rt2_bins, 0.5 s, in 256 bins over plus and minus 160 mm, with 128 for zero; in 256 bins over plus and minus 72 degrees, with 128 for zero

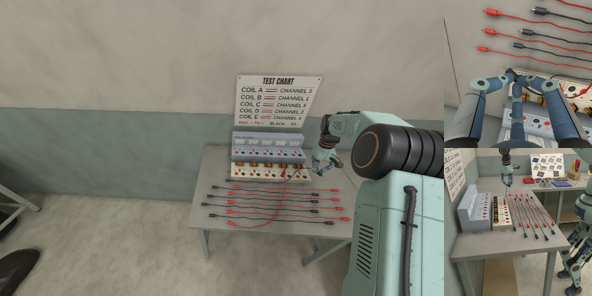R 553 -216 139, -6 -13 -99, 34 93 -14, 6, tips 0 -17 146, 7 4 143, -7 2 143. Base. Camera 56 215 691, 75 5 -66, 6 -100 0

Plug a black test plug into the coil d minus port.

0 144 172 135 184 108 133 255 128 128 128 128 128 128 128 128 128 128 128 128
